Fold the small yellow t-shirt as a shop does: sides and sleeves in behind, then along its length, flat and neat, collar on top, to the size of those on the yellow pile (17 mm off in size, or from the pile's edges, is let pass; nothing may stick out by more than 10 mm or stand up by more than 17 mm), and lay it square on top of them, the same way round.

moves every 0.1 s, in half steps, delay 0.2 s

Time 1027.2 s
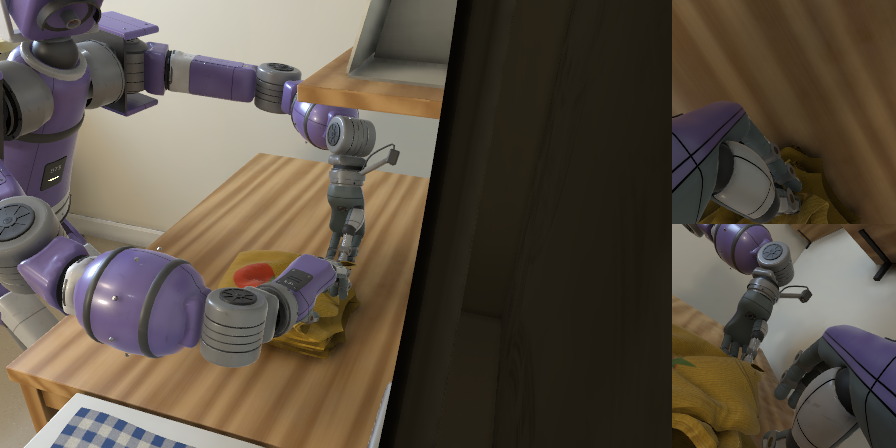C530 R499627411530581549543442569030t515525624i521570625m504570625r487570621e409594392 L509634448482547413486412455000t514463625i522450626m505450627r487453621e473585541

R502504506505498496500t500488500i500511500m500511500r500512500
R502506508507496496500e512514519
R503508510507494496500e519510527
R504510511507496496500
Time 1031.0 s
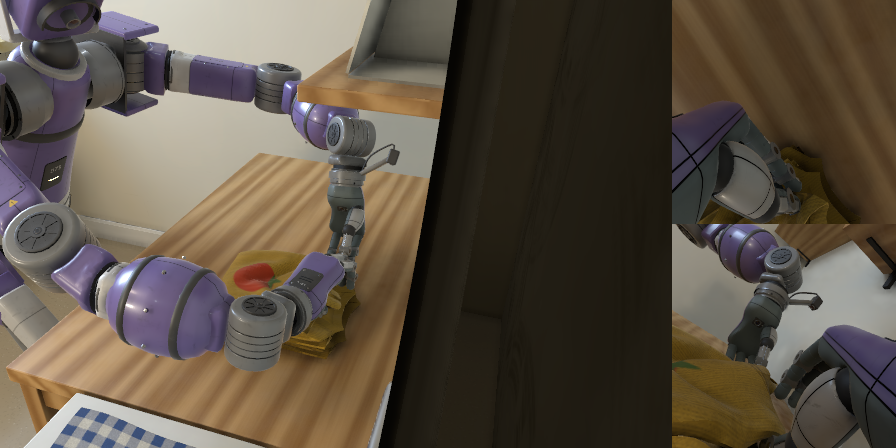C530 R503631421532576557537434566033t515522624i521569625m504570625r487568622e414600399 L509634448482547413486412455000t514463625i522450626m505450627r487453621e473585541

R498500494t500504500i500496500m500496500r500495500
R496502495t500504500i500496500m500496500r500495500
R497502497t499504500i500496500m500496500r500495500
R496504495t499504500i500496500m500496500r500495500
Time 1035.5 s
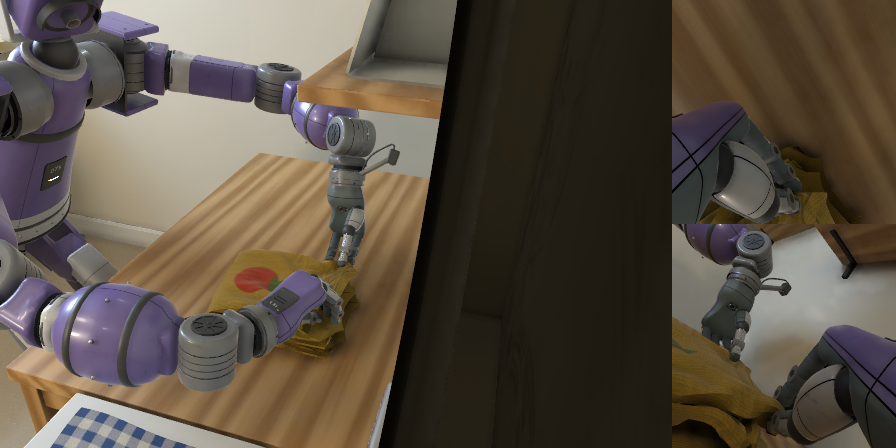C530 R500633412546573551549431554000t517538625i522553626m508551626r487547622e399607390 L509634448482547413486412455000t514463625i522450626m505450627r487453621e473585541

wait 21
R500502500
L502502499
R501504497501502497500 L503502501
R501506496 L503502501
R500506494502502499500 L503502501
R501504496504502499500 L502502499
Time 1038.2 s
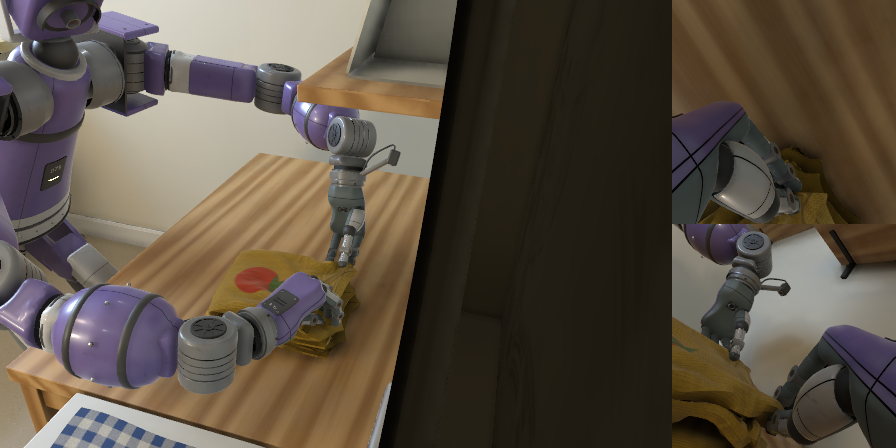C530 R500633411547572551548430553000t517539625i522553626m508551626r487547622e398608390 L510634448482547413486412455000t514463625i522450626m505450627r487453621e473585541

R501506496503502497500 L502502499
R501506496501502497500 L502502499
hold
R499502498
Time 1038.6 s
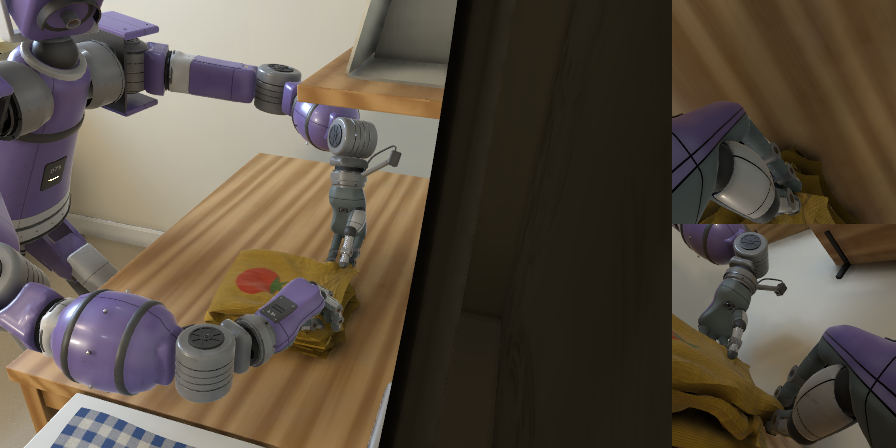C530 R500634410549570552548429551000t517539625i522553626m508551626r487547622e398609391 L510635448482547413486412455000t514463625i522450626m505450627r487453621e473585540

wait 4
R501500502i497475488
R501500504t502531485i498482492m497491495r500504500 L503498501t505468485i497517492m500510494r500496501
R501500504t500511495i499498498m496503499r500508500 L503496501t503488495i499498500m499498497r500489501
R501500504t499494499i500503498m497510500r499519502 L500496500t501504499i499489500m499490498r500486500
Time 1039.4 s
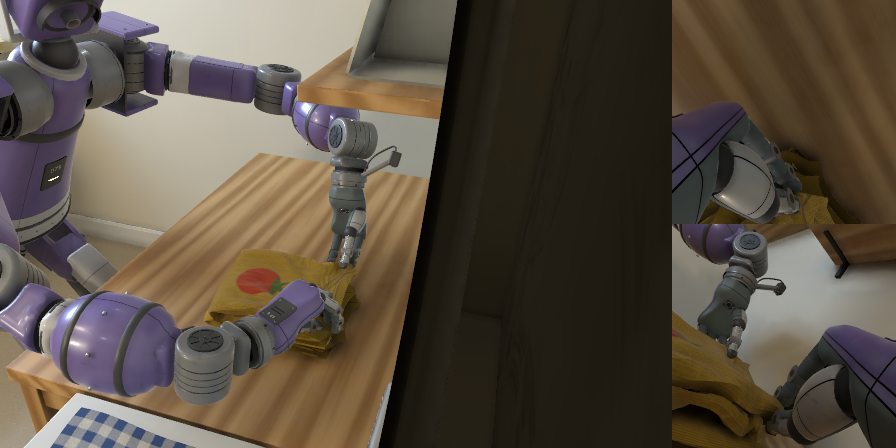C530 R500635410549570552548429551000t517539625i521553626m508551626r487547622e398609391 L510635448482547413486412455000t514463625i522450626m505450627r487453621e473585540

R503498503t500491499i502511500m498512500r500514501 L498498501t501508499i499486500m500488498r501490500
Rt499489500i502510499m498512500r500508499 L501498502t501511500i499486499m500488499r500492500
R499498498i501508500m499505500r501502498 L501498504t500507500i500494499m500493500
R499500496t500498501i501501500 L501498504t500502501i500499500m500498501
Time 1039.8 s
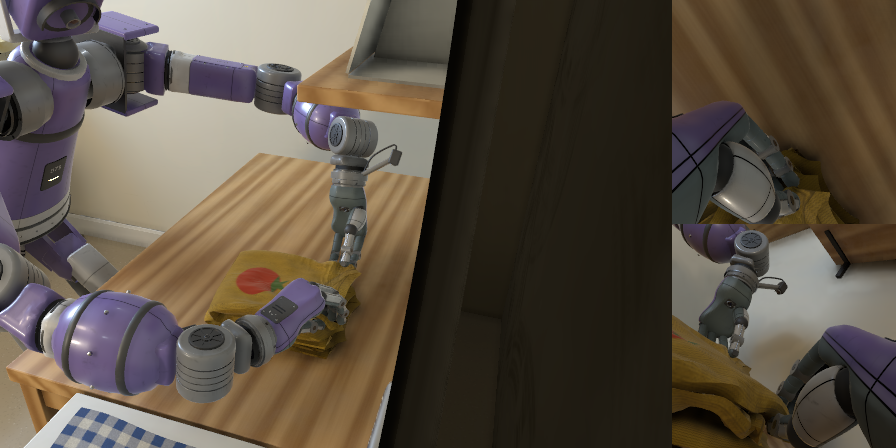C530 R501634411549570552548429551012t515534624i520560626m504561626r487563623e399609391 L510634448482547413486412455012t515466624i521439626m504440624r488440622e473585540

R498500492t500501500i500499500r500501500 L502498506i500502500
R497502490 L503500510t500499500
R496502489502504499500i500499500 L501500510502502499500i500501500
R496500487502506499500 L502500512
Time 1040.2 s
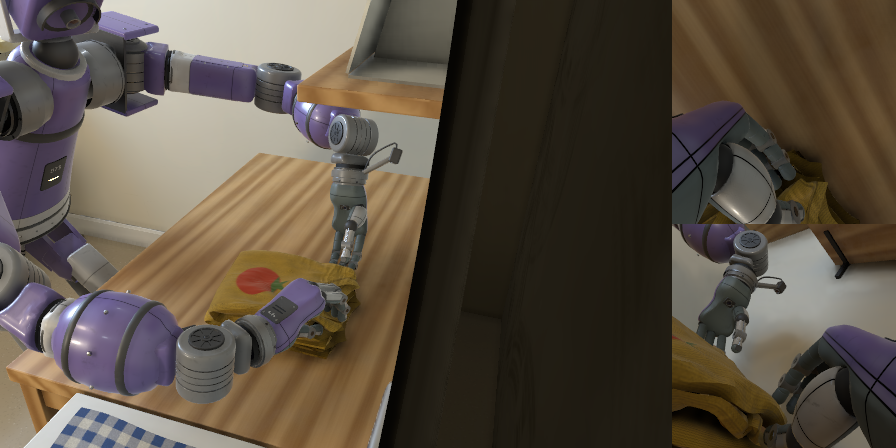C530 R500634410549570552548429551019t515530624i521564626m504564626r487564621e398609391 L511634449482547413486412455019t515471625i521436625m504436625r487436622e473585541

R494498487500506500500 L504498511
R496498487 L504500513
R496498487500504500500 L502500514503500501500
R496496487500506500500 L502500514
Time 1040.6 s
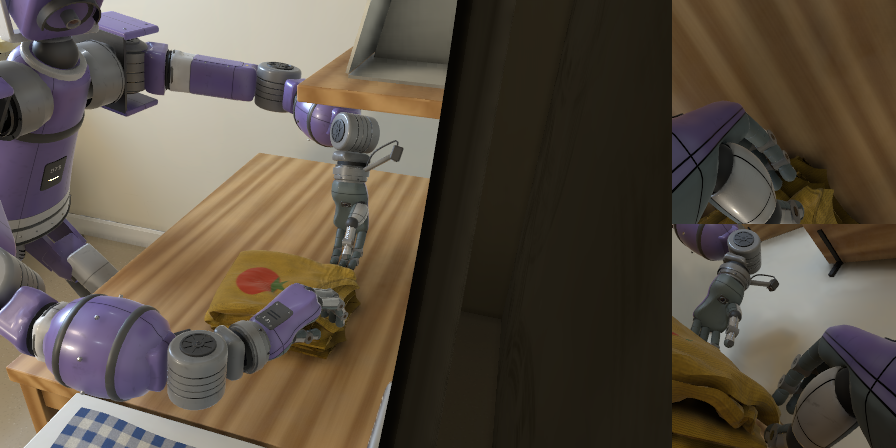C530 R499634407551570550550428549018t515531624i521563626m504564626r487564621e396610389 L511633452481547414486412455018t515470624i521436625m504436625r487436622e473585543

R494494487500506500500 L501496516501500497500
R494492487500506500500 L500494519503500495500
R496488489500506500500 L498492520502498493500
R496486489500504500500 L496490520501500491500
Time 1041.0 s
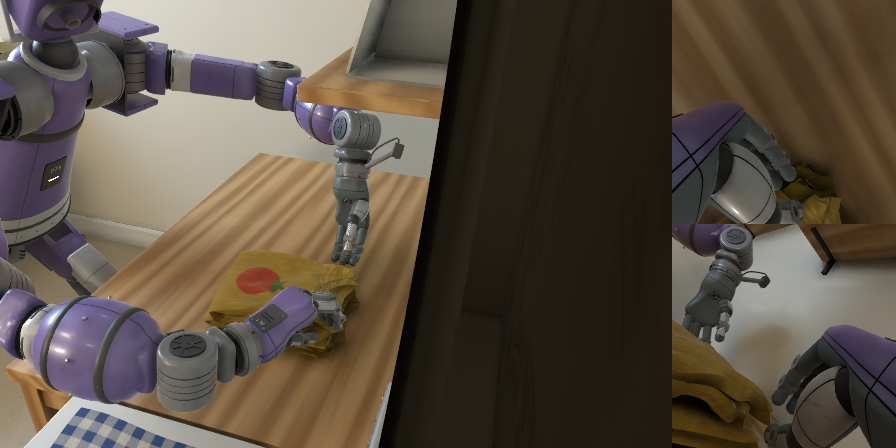C530 R498633404553570548552428547018t515531624i521563626m504564626r487564621e393610388 L512633455482549415485413453018t515470624i521436625m504436625r487436622e473584546

R496486489499504498500 L497490518501500491500
R495486491499504498500 L498492513
R496492495500504500500 L497496505501500497500
hold
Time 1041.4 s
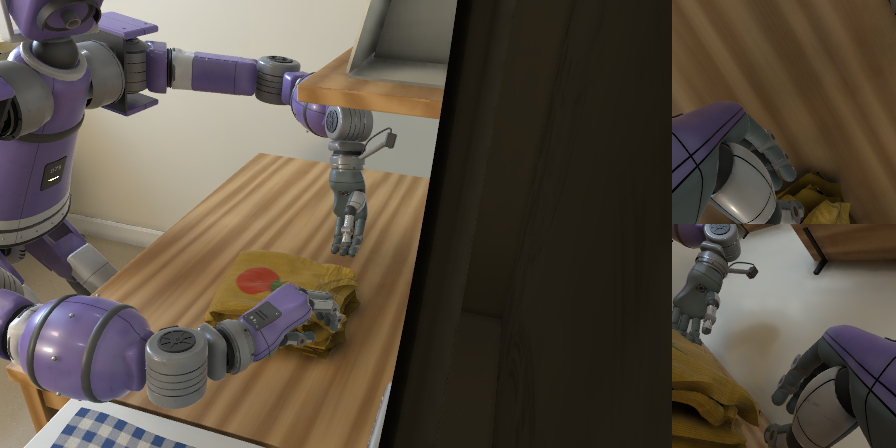C530 R498631402555570546553428545018t515531624i521563626m504564626r487564621e390609386 L511631459485551415480415452018t515470624i521436625m504436625r487436622e472583551

hold
hold
R498500501 L499498503502502499500
R496498499499500503500 L497496503504506499500
R492494496496502506500 L494494506508510499500
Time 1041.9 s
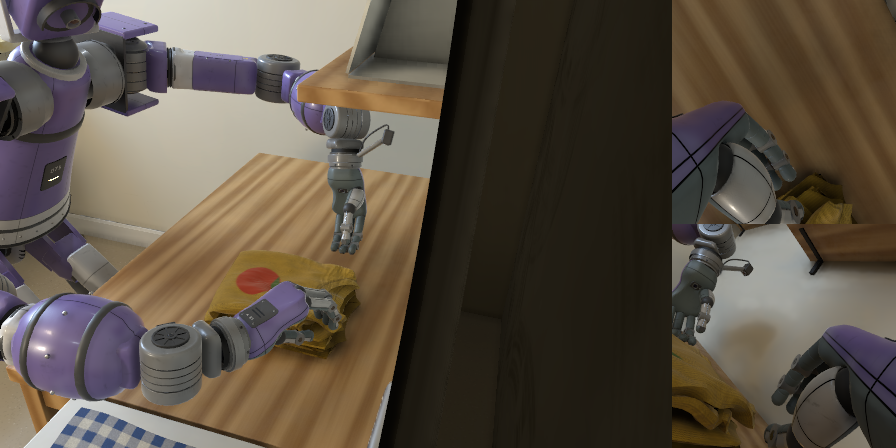C530 R497630401555570546554428544018t515531624i521563626m504564625r487564621e390609385 L511631460486552416479415452018t515470624i521436625m504436625r487436622e472582551

R488490495496502506500 L490490507510512499500
R486488494494502508500 L487486511514516498500
R482486495492504509500 L485484511518520496500
R479484494492504509500 L482482510520522496500
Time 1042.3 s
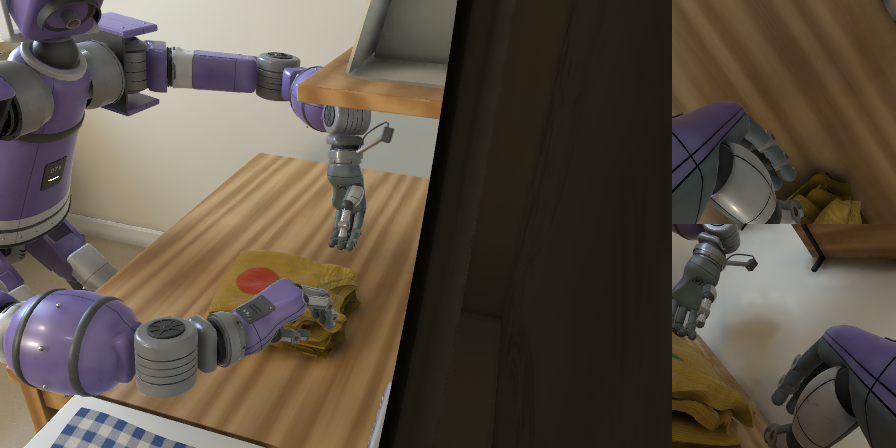C530 R495629400553573543557431545018t515531624i521563626m504564626r487564621e387607383 L509629461480557420475418448018t515470624i521436625m504436625r487436622e473580550

R477486495491504511500 L480482511519522494500e503472489
R477482495491504511500 L481482512519524494500
R476482497491504511500 L479480513519524494500
R476484497492506513500 L476480512518524492500
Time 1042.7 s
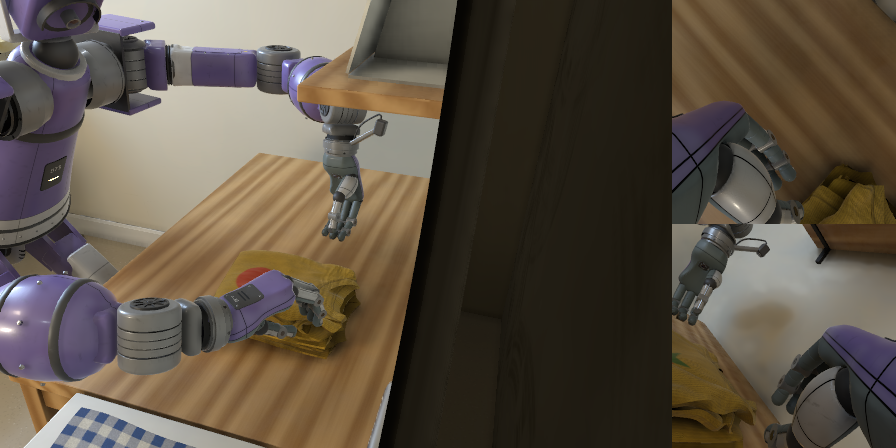C530 R491626399549580536563439548018t515531624i521563626m504564625r487564621e381601378 L505626464470569434462428442018t515470624i521436625m504436625r487436622e473575548

R478484497494506513500 L478482509518522492500
R479484498493504511500 L479484507515520493500
R480486502493504511500e483466487 L479486507512520492500
R480486504495504510500 L479486507510520493500
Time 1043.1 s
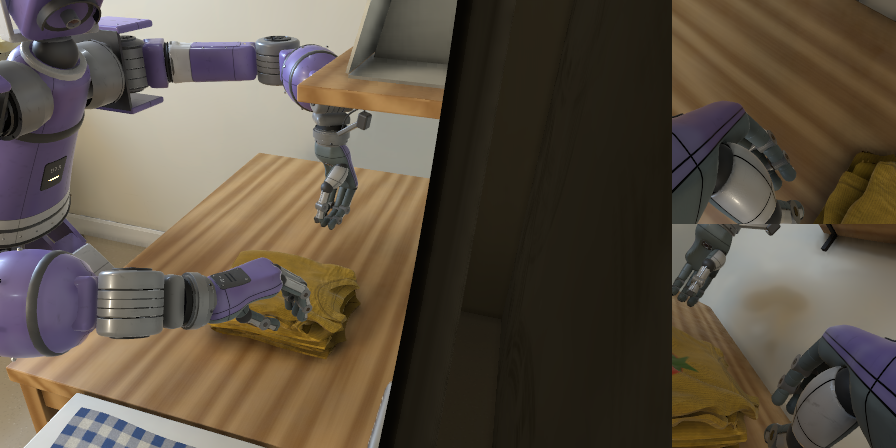C530 R485622398542586529571448549018t515531624i521563626m504564625r487564621e376595375 L500622467464578450448438441018t515470624i521436625m504436625r487436622e474570546

R478486503495506510500 L477486505508520493500
R478488505493506511500 L476486504508520491500
R478486505493506511500 L476486504508522491500
R477486505495508510500 L476488504506524492500
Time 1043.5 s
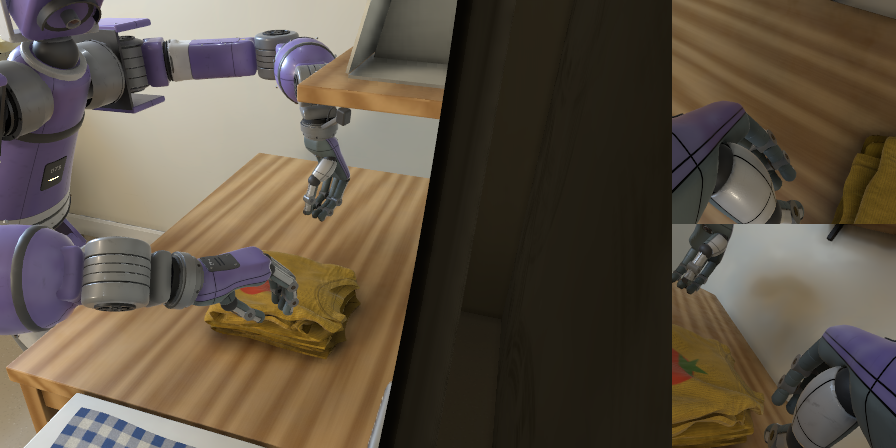C530 R480620398537590523576456548018t515531624i521563626m504564625r487564621e372588372 L495619469462584461436446445018t515470624i521436625m504436625r487436622e473568546

R475486506495508510500e488486495 L474486504505524490500e497482505
R473486507495508512500e484476495 L474486504505526490500e497480505
R473486507495508512500 L472486505505528490500
R473486507494510513500 L472486505505528490500
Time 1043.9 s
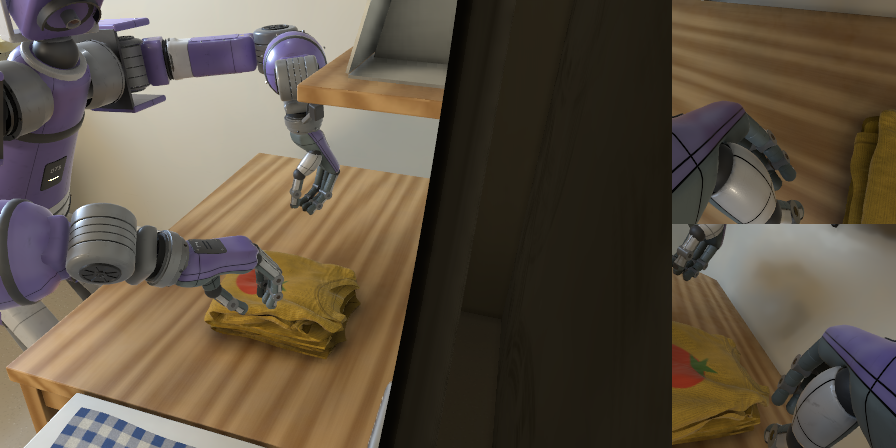C530 R475617399531594517582465545018t515531624i521563626m504564625r487564621e368584371 L489616470463588472423454455018t515470624i521436625m504436625r487436622e473564547

R473488509494510514500 L472486503505528490500
R471486507496510514500 L472486503503528491500
R471486507496510514500 L470486503503530491500
R471486507495510512500 L470486503503530491500
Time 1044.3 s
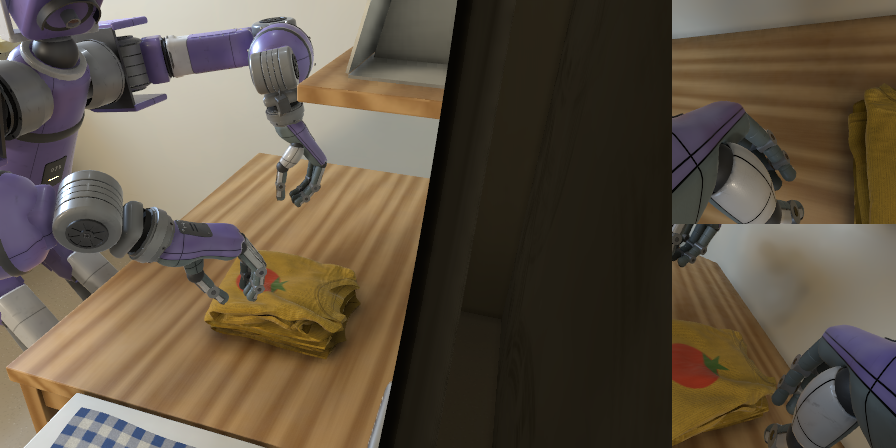C530 R469614401522597511588475540018t515531624i521563626m504564625r487564621e365579370 L483614472465592483412462472018t515470624i521436625m504436625r487436622e472562548

R471486509495510512500 L472486503501528491500
R471486509498510513500 L470486503501530491500
R473486509498510513500 L470486503501530489500
R473486507498510513500 L472488503499530490500e495488510
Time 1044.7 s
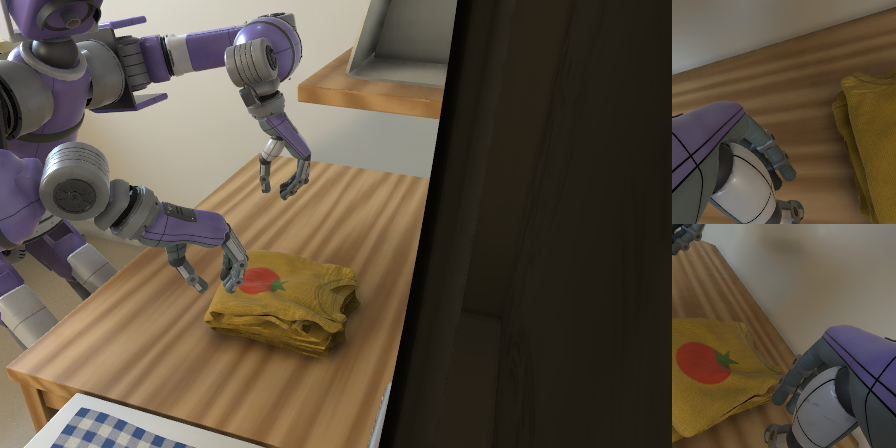C530 R462611402514599507593484534018t515531624i521563626m504564625r487564621e362577370 L477611473469595492405469491018t515470624i521436625m504436625r487436622e472560550

R473488507498510513500 L472490503499528492500e496490514
R473488509497510511500 L474488504499526492500e495490512
R475490508497510511500 L474488504498526492500
R477490507499510511500 L474490504498526494500
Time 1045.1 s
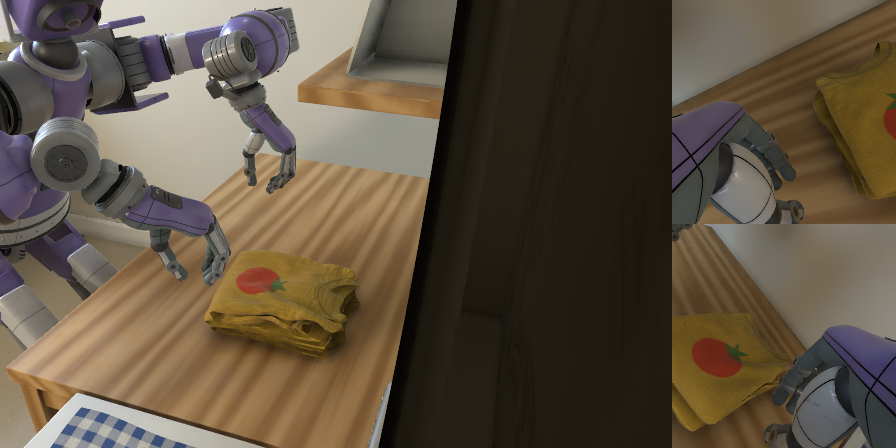C530 R455608404505600505596494526018t515531624i521563626m504564625r487564621e361575370 L471608473476597498404476513018t515470624i521436625m504436625r487436622e471558553

R477490507499510511500 L475490502498524494500
R478492505499508511500 L478490503498522494500
R478492505499508511500 L480490502498522494500
R481492506501508508500 L482492502498520494500
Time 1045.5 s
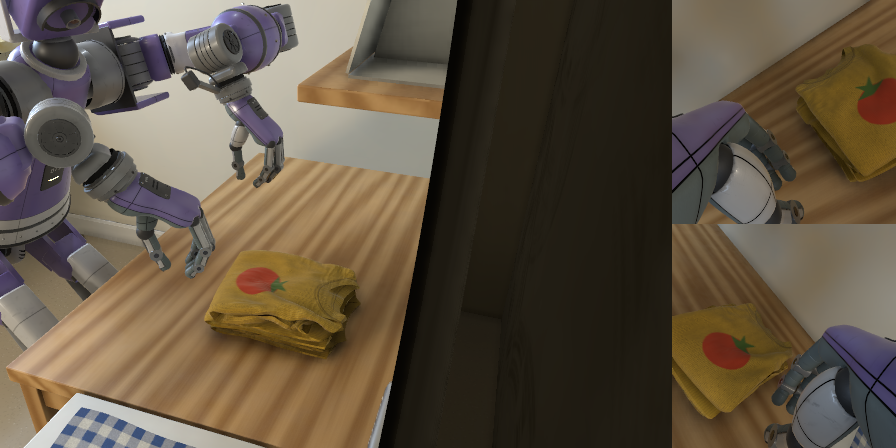C530 R450606405497600503598502519018t515531624i521563626m504564625r487564621e360573370 L465606474481598501407481531018t515470624i521436625m504436625r487436622e470557556

R483492505501506508500 L482494502499518496500
R487492504500506506500 L484494503497516497500
R489494504500506506500 L488494502497514497500
R489496504 L490496501499512498500
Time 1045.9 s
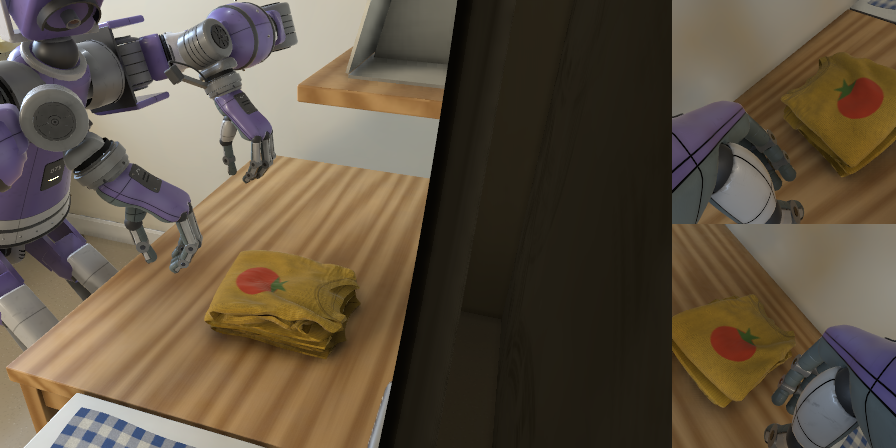C530 R446604406491600504599508514018t515531624i521563626m504564625r487564621e360572370 L461604475485599502412486545018t515470624i521436625m504436625r487436622e469557558

R492498502499502504500 L492498501499510498500
R494498500 L494498502
R496498501501502502500 L496498501500502500500
L498498501500502500500
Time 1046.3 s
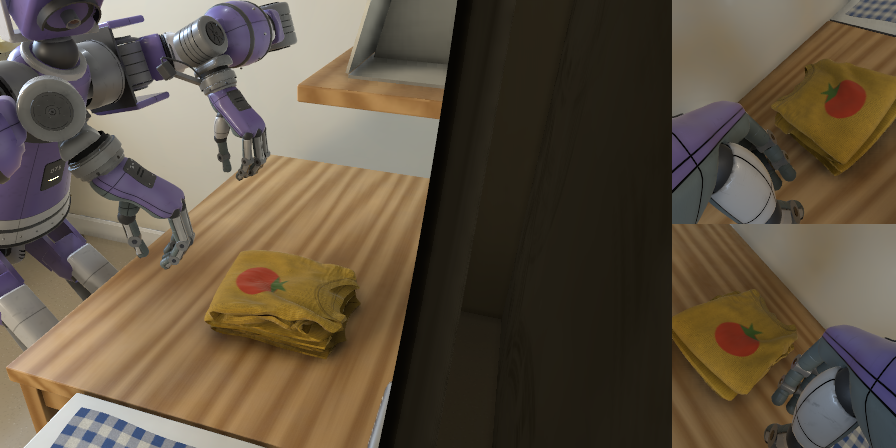C530 R443603407488599504599512511018t515531624i521563626m504564625r487564621e360572370 L459603475487599502415488552018t515470624i521436625m504436625r487436622e469557559

hold
hold
R500502500500498500500 L500502500
R502502499499496498500 L500502500500502500500
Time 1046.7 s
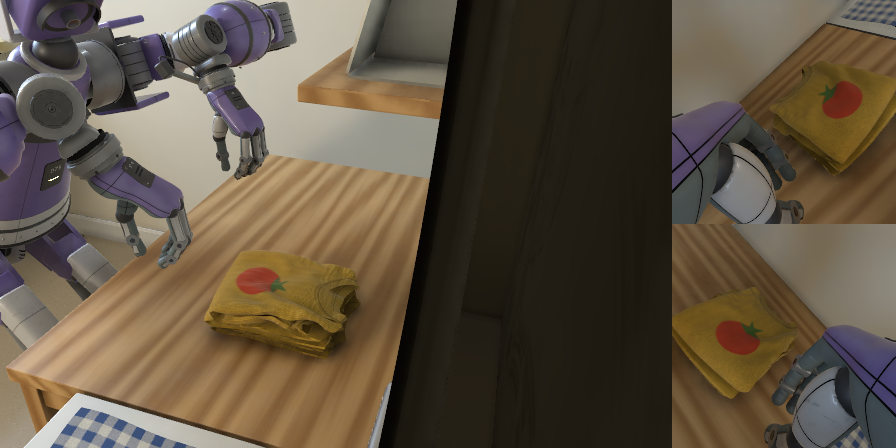C530 R443603407488599504599512510018t515531624i521563626m504564625r487564621e360572370 L459603475487599502416488553018t515470624i521436625m504436625r487436622e469557559

R502504499501494496500 L502502499500504500500
R501506497503490495500 L502502499497506499500
R501510497502486493500 L501502497497506499500
R503512497501484491500 L501504497500508500500
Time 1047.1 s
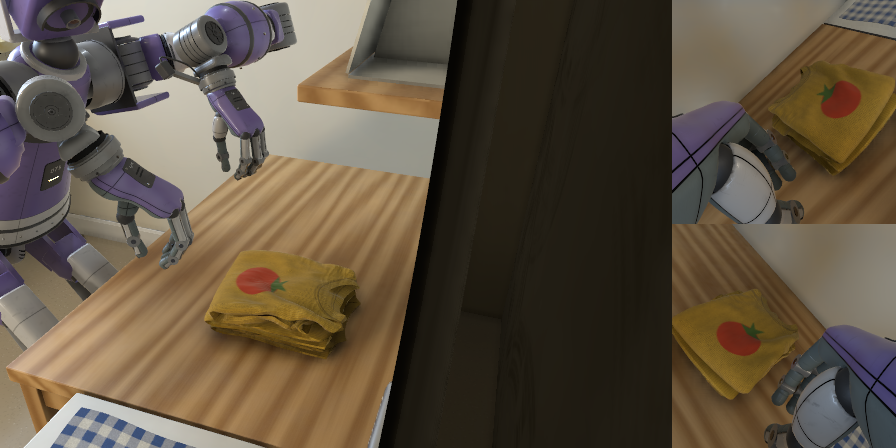C530 R443604407489599504599510514018t515531624i521563626m504564625r487564621e359572370 L459603475487599502417488555018t515470624i521436625m504436625r487436622e469558560

R505512496503482491500 L502504499500510500500
R504514494503480491500 L502506499498512501500
R506516494505478488500e484502501 L502506499497514499500
R507518496506476487500 L503506497497514499500
